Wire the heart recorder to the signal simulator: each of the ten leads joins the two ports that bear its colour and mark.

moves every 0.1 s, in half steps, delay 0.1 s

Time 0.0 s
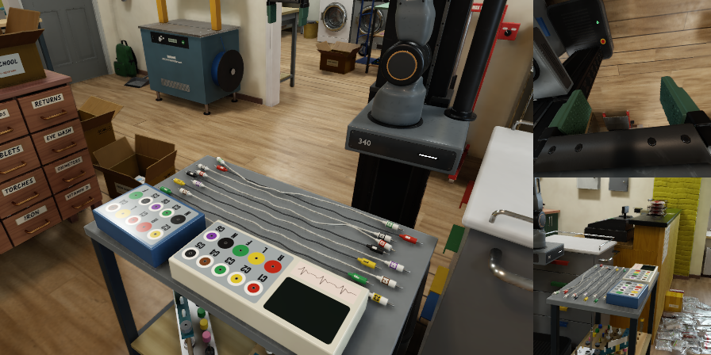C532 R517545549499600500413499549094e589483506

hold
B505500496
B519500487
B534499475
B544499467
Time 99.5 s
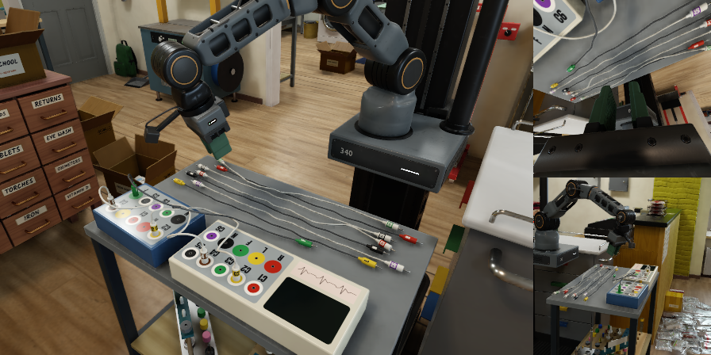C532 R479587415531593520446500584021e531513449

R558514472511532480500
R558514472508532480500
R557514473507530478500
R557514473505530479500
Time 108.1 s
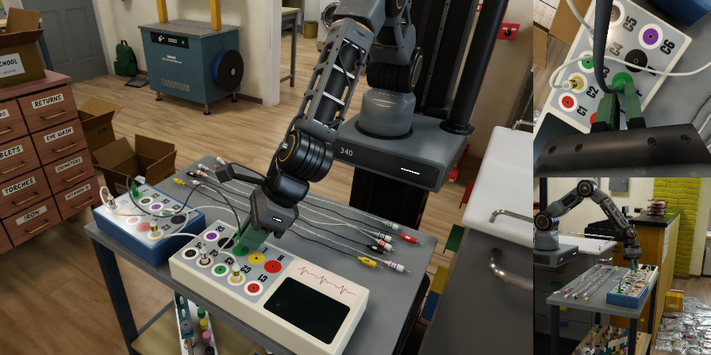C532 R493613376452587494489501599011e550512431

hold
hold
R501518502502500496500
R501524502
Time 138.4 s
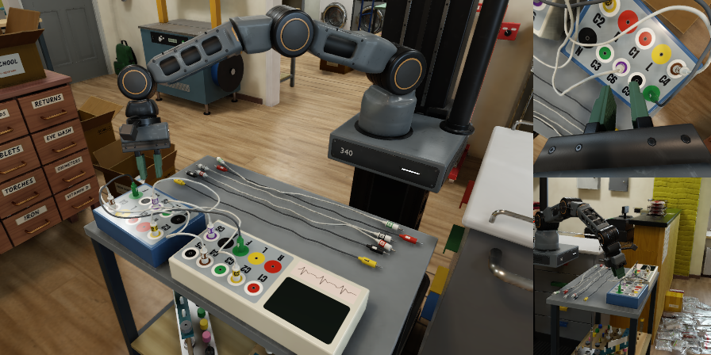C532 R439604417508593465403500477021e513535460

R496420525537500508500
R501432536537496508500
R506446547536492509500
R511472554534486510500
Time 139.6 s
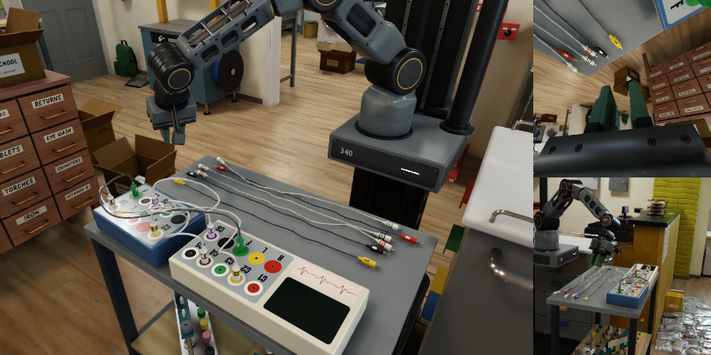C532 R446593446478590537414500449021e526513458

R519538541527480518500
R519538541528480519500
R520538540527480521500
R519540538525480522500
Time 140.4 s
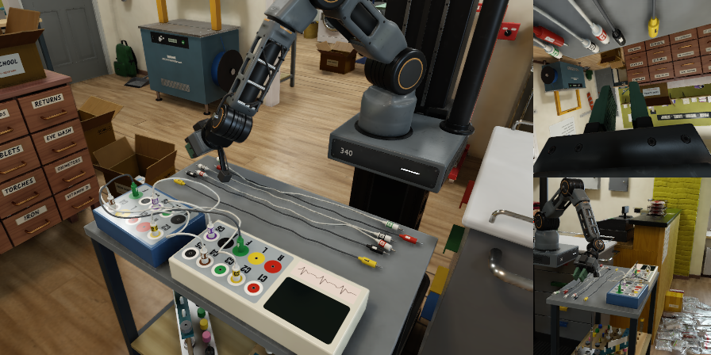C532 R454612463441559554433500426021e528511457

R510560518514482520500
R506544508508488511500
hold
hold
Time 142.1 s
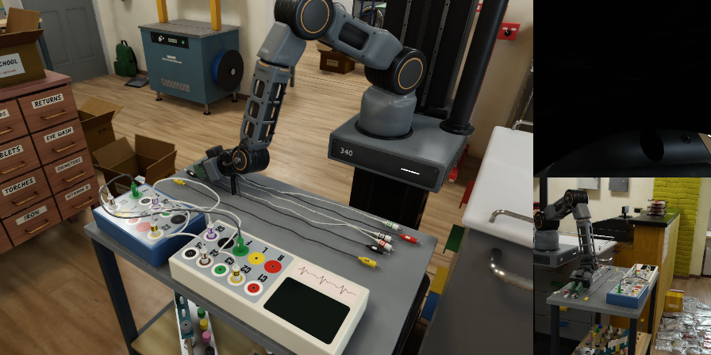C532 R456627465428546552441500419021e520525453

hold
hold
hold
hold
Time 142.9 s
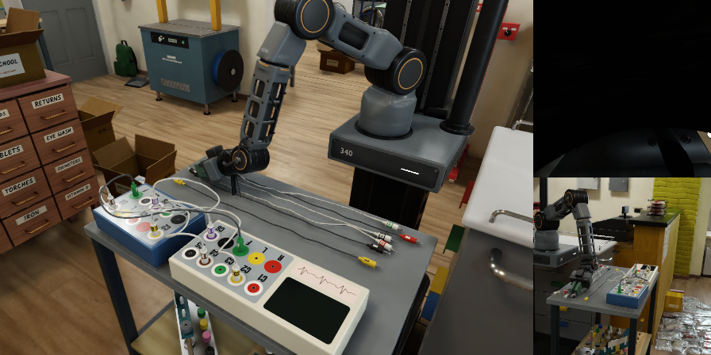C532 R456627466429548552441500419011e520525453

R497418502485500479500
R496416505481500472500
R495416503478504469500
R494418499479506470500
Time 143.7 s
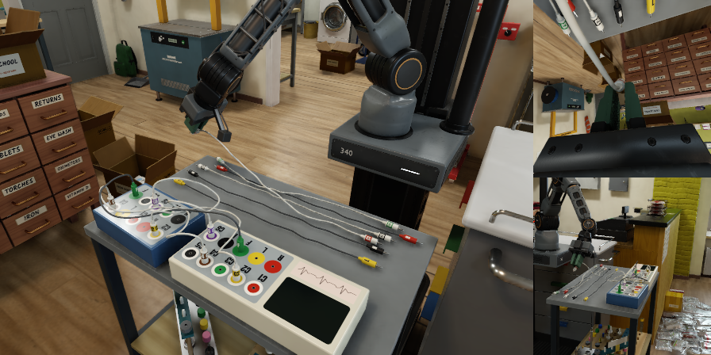C532 R454595465454580540434500425011e537500467

R489450474478524479500
R485454469477524482500
R485460464477524482500
R484464460476526483500
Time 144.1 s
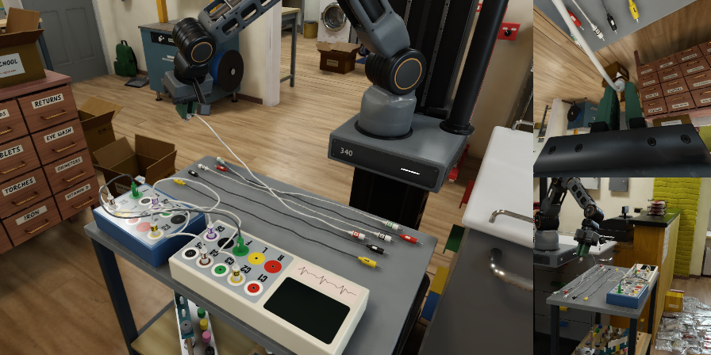C532 R451582458476592531421499439011e536500467

R483472458477526484500
R481476455475524486500
R481482452475524488500
R481486452475524488500
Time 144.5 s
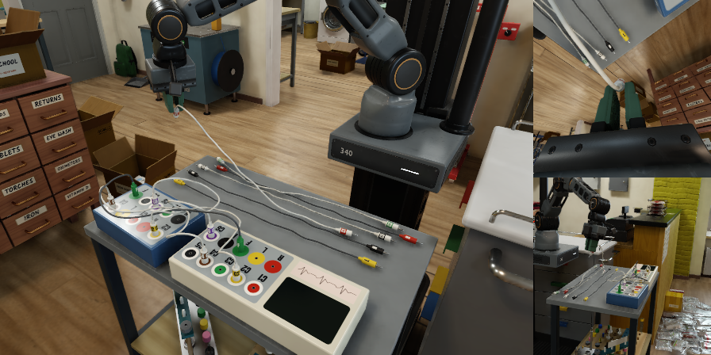C532 R447576449491598517411500455011e530506466

R483492451473524489500
R481496452474524491500
R484498453473526492500
R483500451471526493500
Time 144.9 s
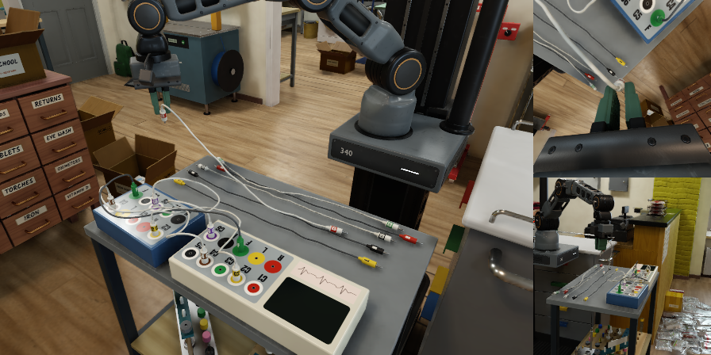C532 R443574438500600498404500472011e524513465

R484502453472524495500
R484504453473524497500
R486504451472524498500
R486504451470524499500
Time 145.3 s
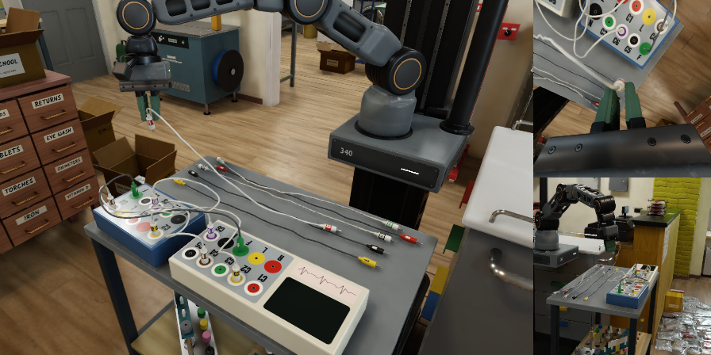C532 R440575428502597477400500491011e520519464

R487510450473526499500
R488514448474526501500
R487524443478528503500
R486534439485532503500
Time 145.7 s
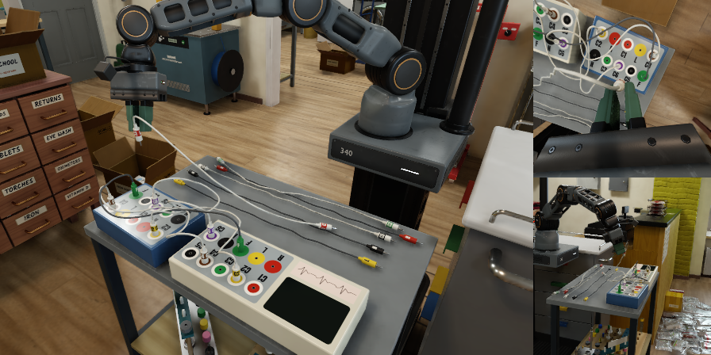C532 R437577417496591458401500510011e519521463

R488554440494534502500
R489574449498534501500
R489592464498524501500
R492600479500512500500
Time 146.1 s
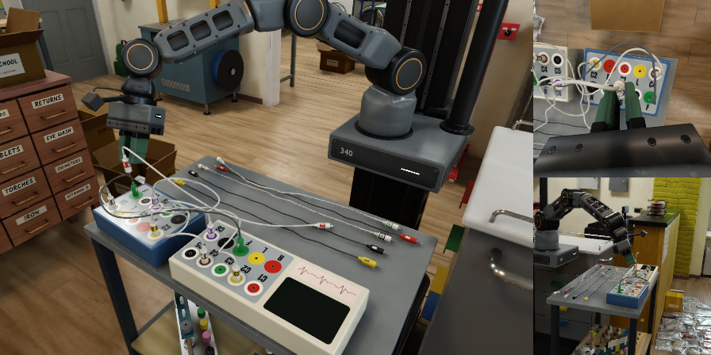C532 R434588406485589456405500532011e519524458

R495594486
R496576491
R498546494
R500518497
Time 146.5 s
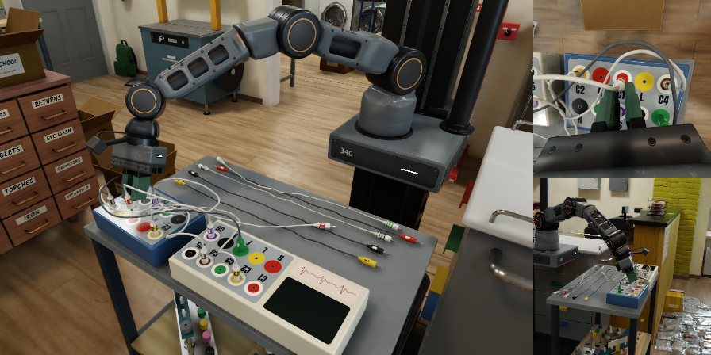C532 R433607402483589457407500537011e515534455

hold
hold
R500502500502500506500
R500506500502500510500
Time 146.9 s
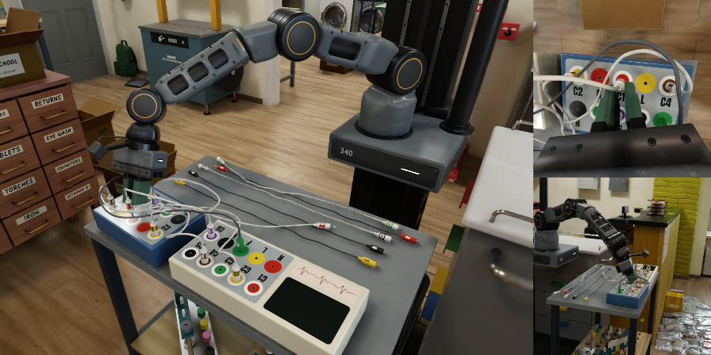C532 R433610402483589457407500537011e515536454

R500510500503500508500
R500514500
R500514500
R500514500
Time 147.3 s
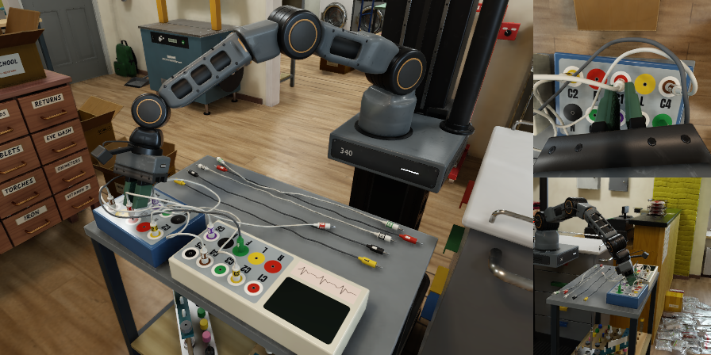C532 R433612402479588459407495537011e515535454

R500516500
R501520502
R501520502
hold
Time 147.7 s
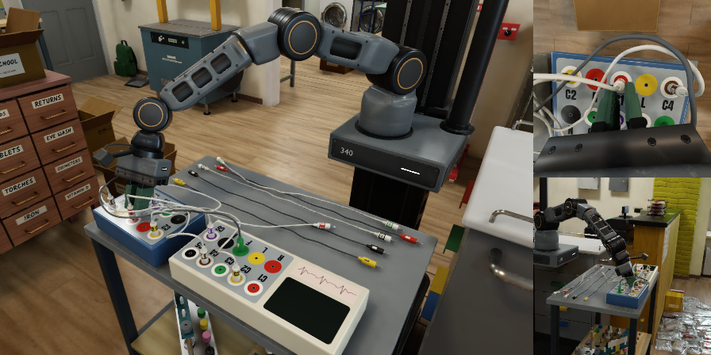C532 R433614402478588458407495537011e515535454

hold
R501520502
R502530503504500495500
R504538502
R505546504505500494500
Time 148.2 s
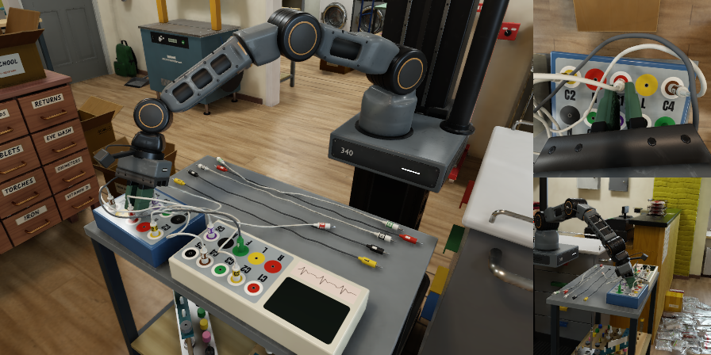C532 R433614402478588457407495537011e515536454

R508554504507500493500
R509554506509500491500
R509556506
R508550504
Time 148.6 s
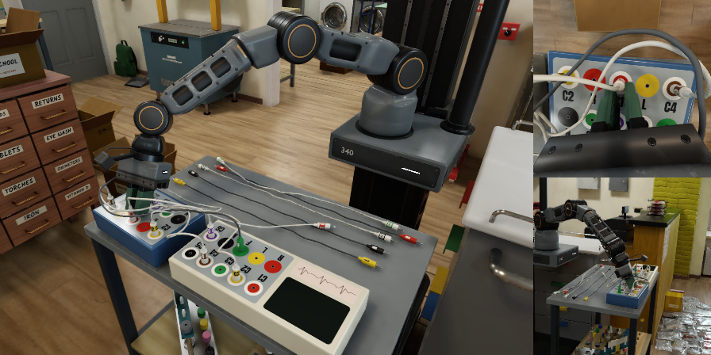C532 R433616402478588457407495538011e514538454

R504526502507498495500
R500502500504498499500
R500496500504498502500
R500496500501500502500
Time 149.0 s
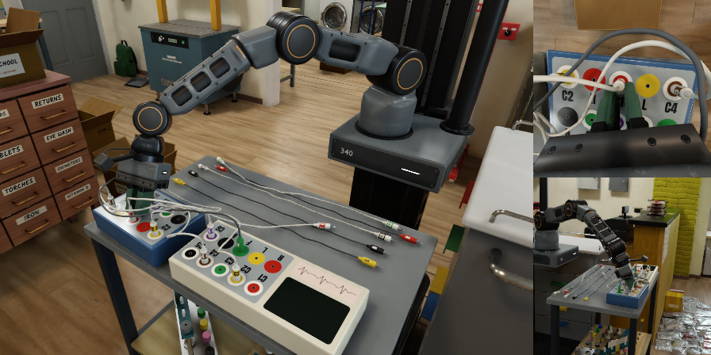C532 R433616402479588458407496537011e515537454

hold
hold
R498496501498500501510
hold
hold
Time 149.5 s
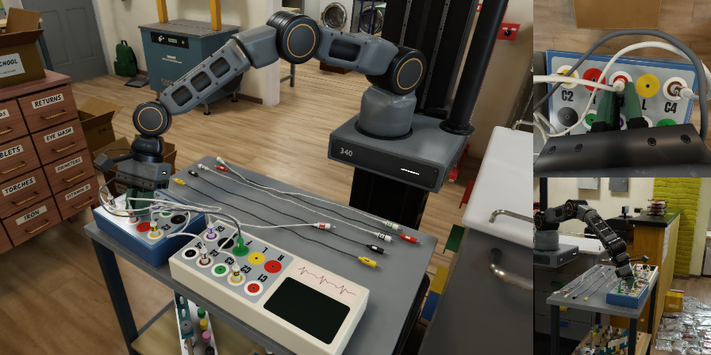C532 R433616402479589459407495537011e515537453

hold
hold
R502500499
R503480505503500498500
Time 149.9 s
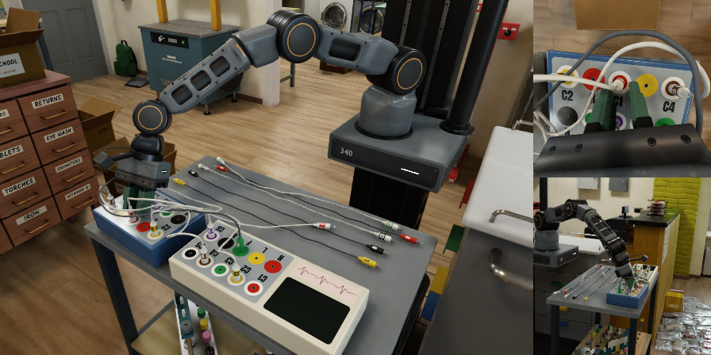C532 R433615402478588458407495537021e515536454

R508444514508500497500
R510412525514500495500
R512400531522500490500
R516398530530502487500
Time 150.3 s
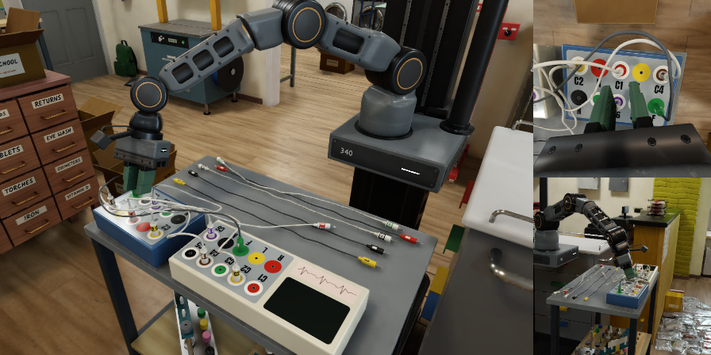C532 R435602406481592465407495537021e517530455

R529402528533504484500
R549418524531508485500
R570444520530516487500
R583472510529524485500
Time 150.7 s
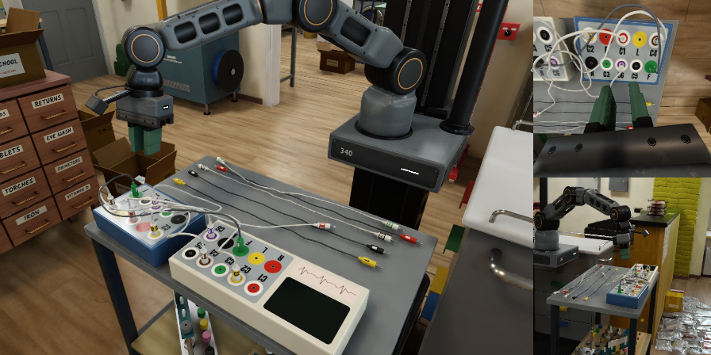C532 R441584411489598484408496539021e522521454

R586492504526526484500
R585506499525526483500
R584514498523528484500
R583518496522528482500
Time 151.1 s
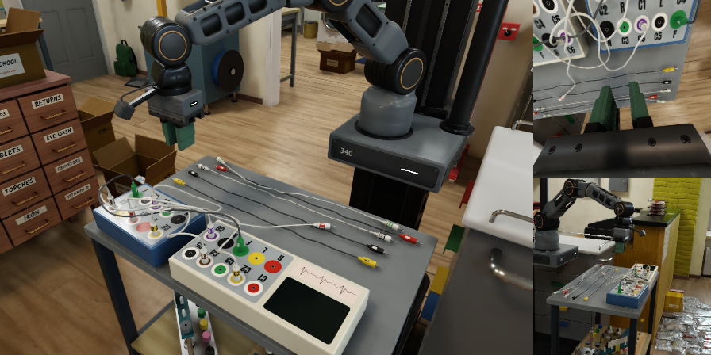C532 R459581412499600504416497554021e530512452

R580518496521528481500
R580516496521526481500
R580516496520526479500
R580516496518528477500
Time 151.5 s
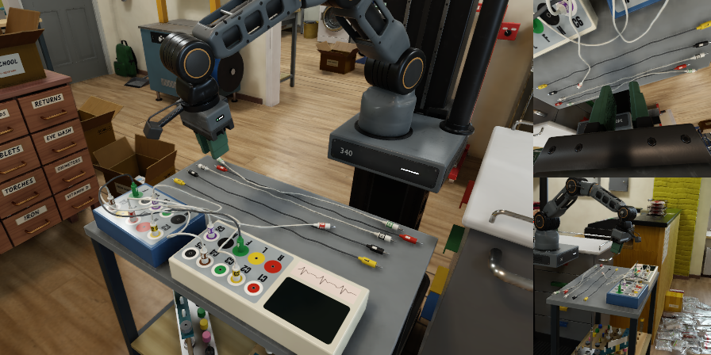C532 R476584411514597518428497570021e535510449

R579518494516528477500
R577518495516526477500
R577516495514526475500
R576516493513528476500
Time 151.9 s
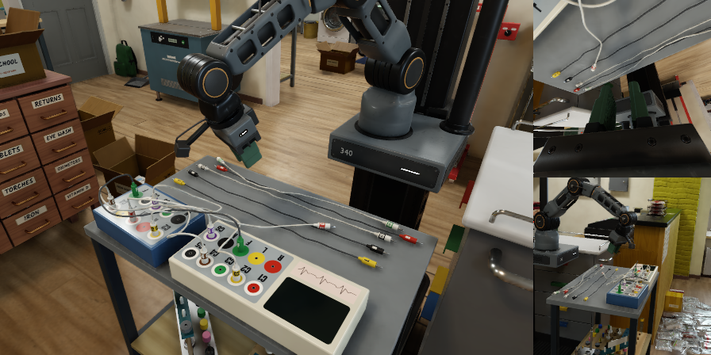C532 R493588410534591525444498583021e537509446

R576518493510528476500
R574520495509526474500
R573524496509526474500
R568530496509528474500
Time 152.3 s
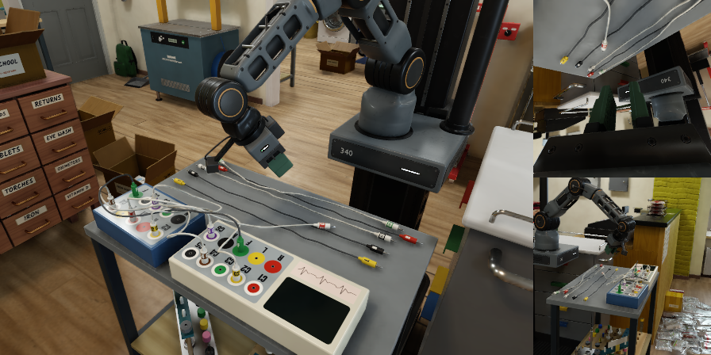C532 R512593409557579523464500593021e538509445

R565536496506528474500
R561542496505528472500
R555546495503528473500
R548556496502526474500
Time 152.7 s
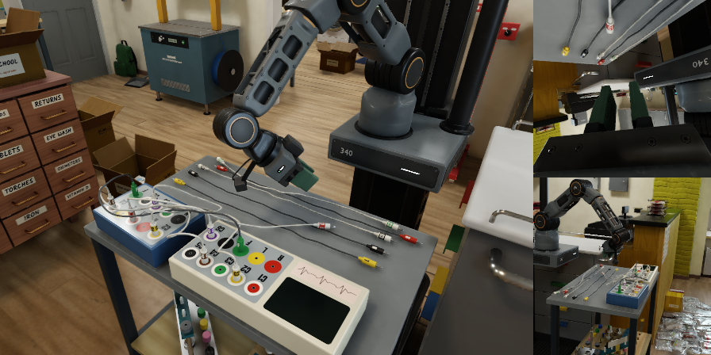C532 R526601408576564512484500599021e537512443

R539566497502528474500
R527576496501526477500
R513578498500520483500
R504562499499512491500
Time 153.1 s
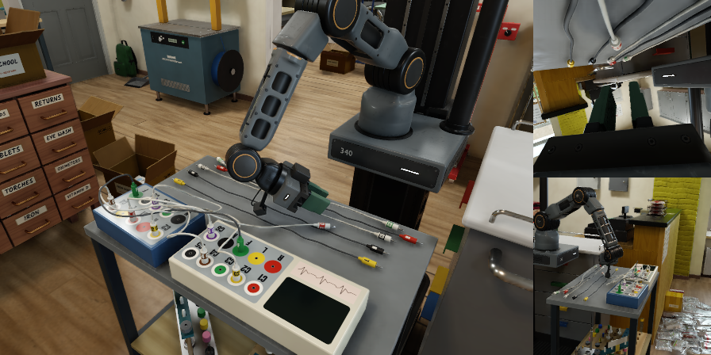C532 R533616407587550498503500600021e530521441

R500530500498506497500
hold
hold
R505508504
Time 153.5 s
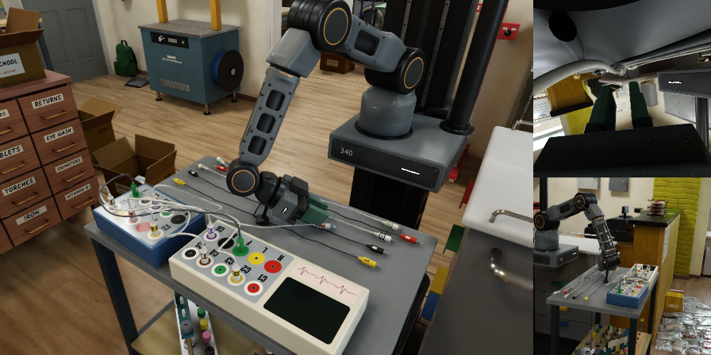C532 R534622407588547493507500600021e527528440

R508516504
R505522504
R501524502
R500520500
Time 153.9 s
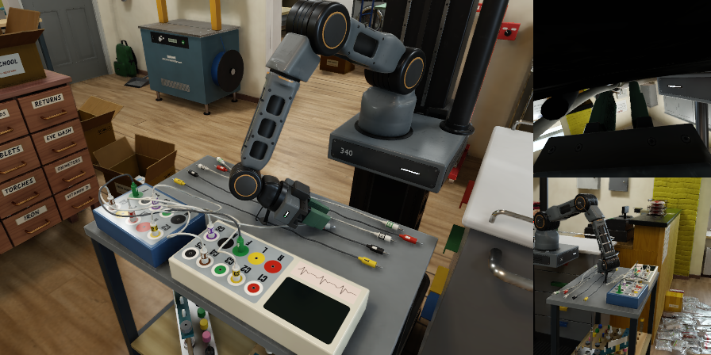C532 R535626408588547494507500600021e526530439

R500512500
R500506500
hold
hold
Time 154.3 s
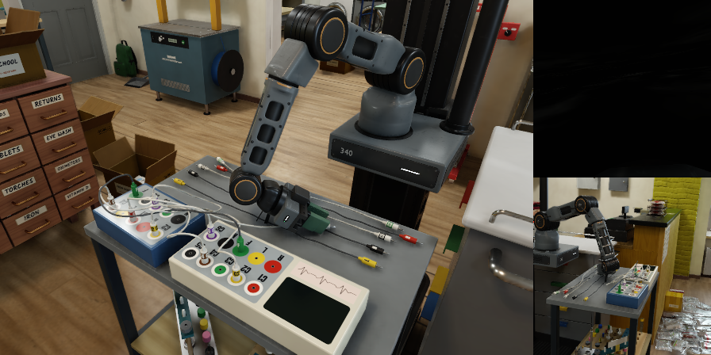C532 R535628408588547493507500600021e525532438

R500498500
R500494500
hold
hold
hold
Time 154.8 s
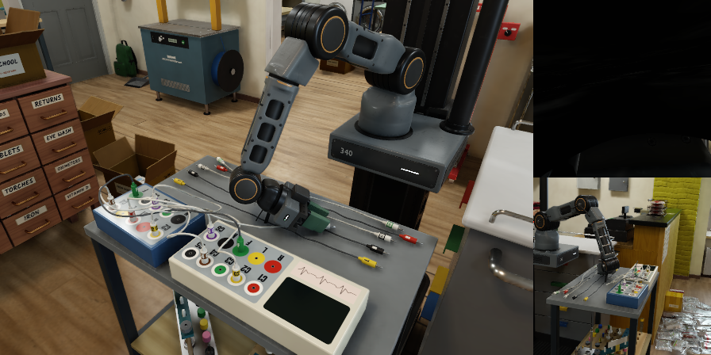C532 R535627408588547493507500600021e526531439

R500500500500500500487
hold
hold
hold
hold
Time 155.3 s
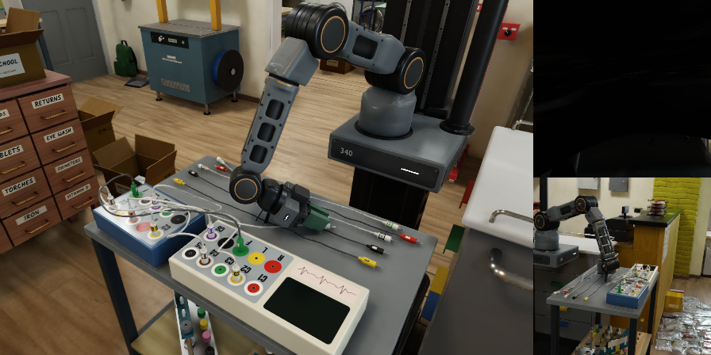C532 R535627408588547494507500600011e526531439

hold
R500480500501500502500
R500444500502500506496
R502416499502498513504
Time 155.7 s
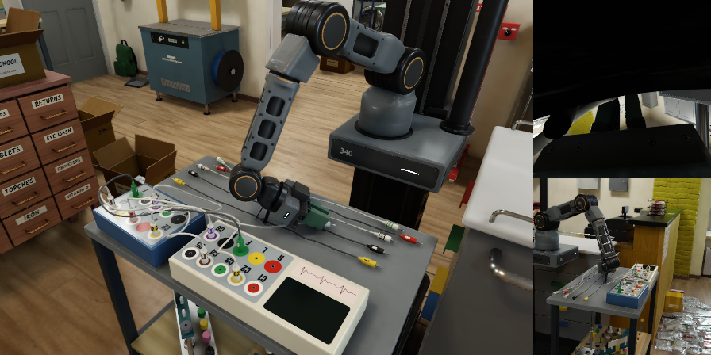C532 R535624408587548494507500600011e526530439

R504402499502496523500
R503398498502494530500
R500398493502494535500
R494402485502494538500
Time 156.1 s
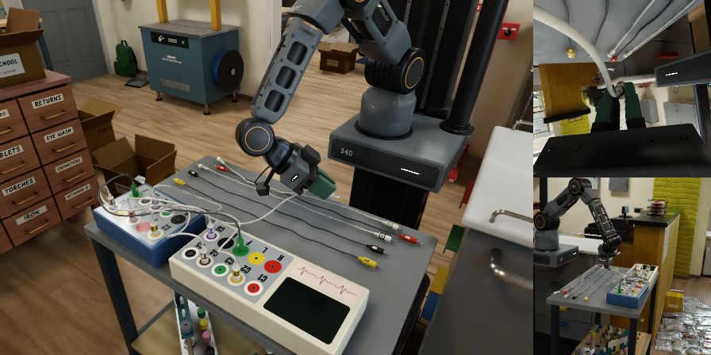C532 R535606408579561496505500600011e537510445

R489406474501496536500
R480416460501496536500
R470426450502494538500
R462442439501494536500
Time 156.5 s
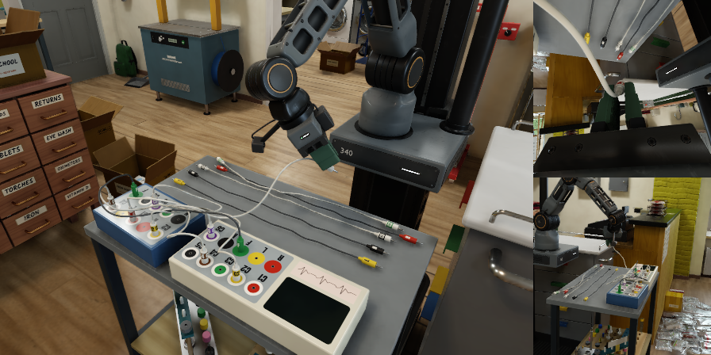C532 R532583401556583500501500600011e552496452

R459458431499496537500
R456474426499496537500
R455484424499494537500
R452494424497494538500
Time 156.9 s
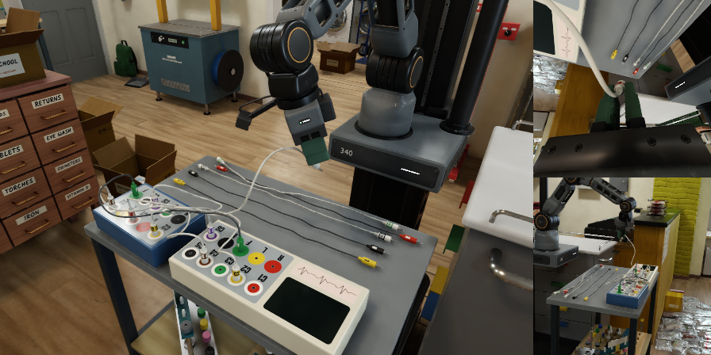C532 R523575386531595501497499600011e556496448

R452500424497496538500
R452506424497496538500
R452512424497494538500
R454522427496494537500
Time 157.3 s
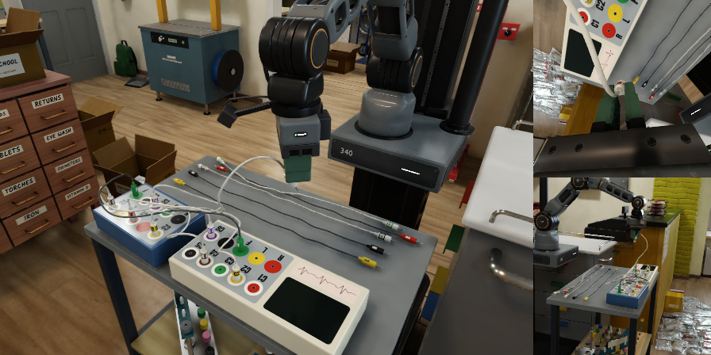C532 R514574371507600501494499600011e555502439

R456538433495494538500
R461558447496494539500
R469576463496496539500
R480590478496498537500
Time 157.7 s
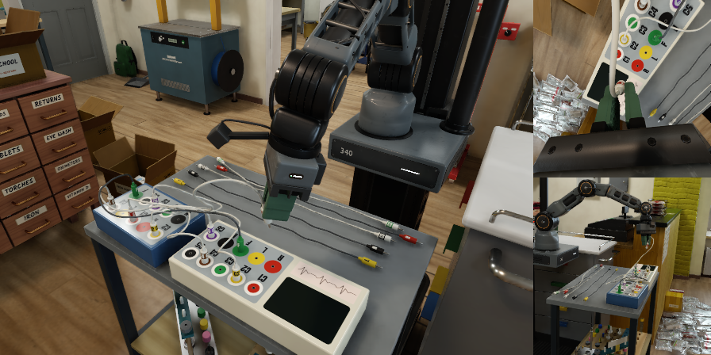C532 R504584356475597498490500599011e554511430

R487600492497498534500
R490600500497498527500
R491588501497498517500
R494562502
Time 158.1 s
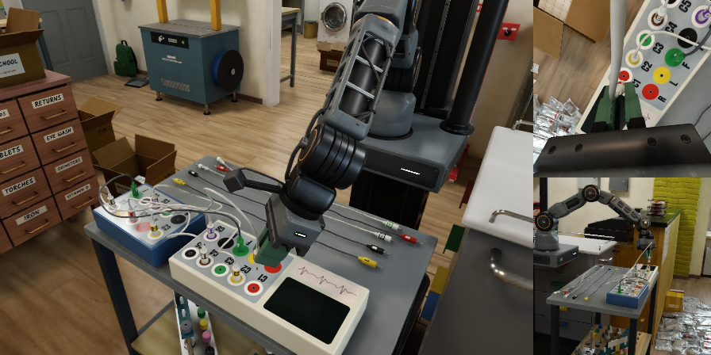C532 R501604354455589495489500599011e555517424

R497528502
hold
hold
hold
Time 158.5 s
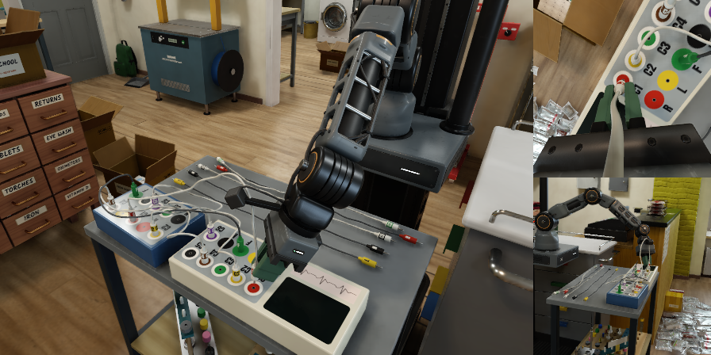C532 R500609354453588494489500599011e554521422

hold
hold
hold
hold
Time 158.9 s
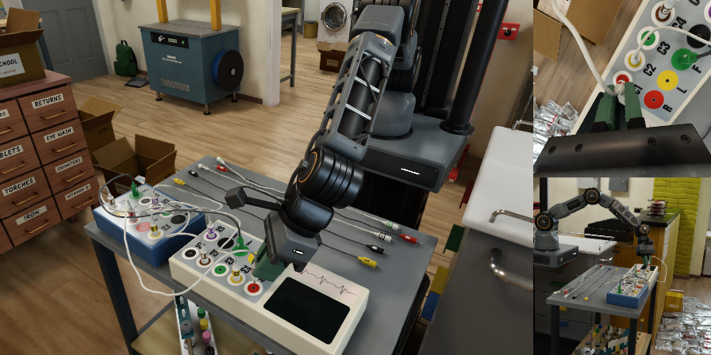C532 R500609354453588495489500599011e554521422

hold
hold
hold
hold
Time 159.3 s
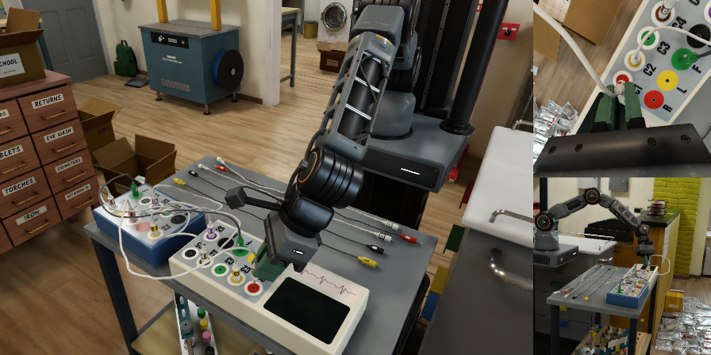C532 R500609354453588495489500599011e554521422

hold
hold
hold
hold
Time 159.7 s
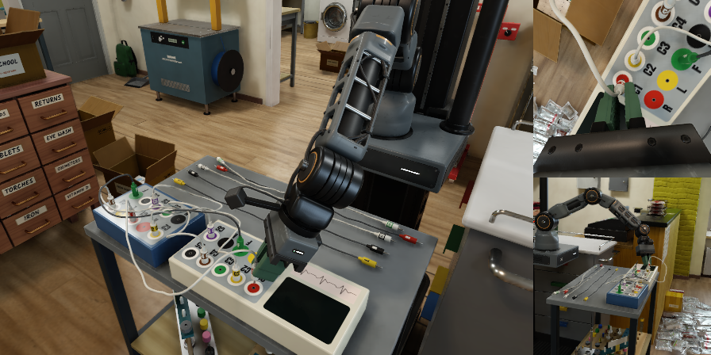C532 R500609354453588495489500599011e554521422

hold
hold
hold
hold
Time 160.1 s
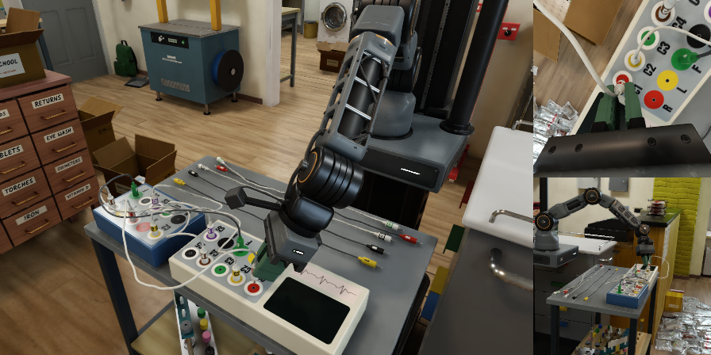C532 R500609354453588495489500599011e554521422

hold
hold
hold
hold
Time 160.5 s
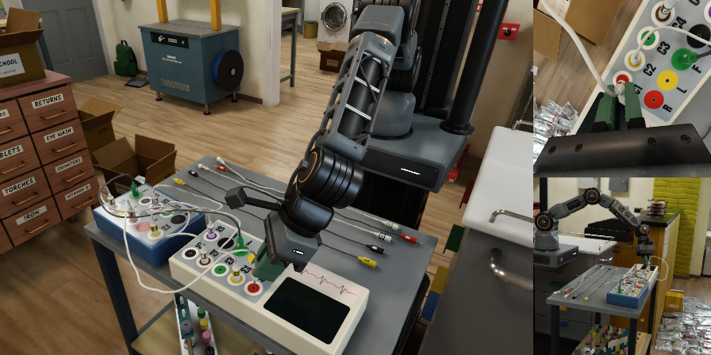C532 R500609354453588495489500599011e554521422

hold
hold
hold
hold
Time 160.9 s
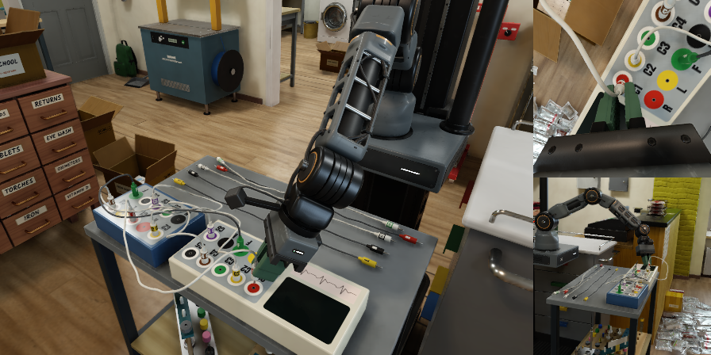C532 R500609354453588495489500599011e554521422

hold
R500506500502500499500
R497510500
R497512500502500499500
R500512500
